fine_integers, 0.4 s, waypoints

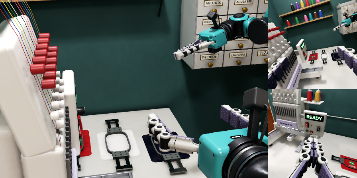R 440 -430 1188, 92 30 -26, 26 -95 -16, 0. L 599 118 1267, 12 -99 -7, -99 -12 -4, 116. Camera 773 597 1533, -16 -90 -40, -98 18 -1
43965,-42953,118774,-22855,-1748,-17015,0,59867,11773,126674,13368,-12316,12896,11600

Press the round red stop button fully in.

54664,-39019,113226,-24078,-394,-14910,0,59879,11786,126664,13346,-12318,12904,11600
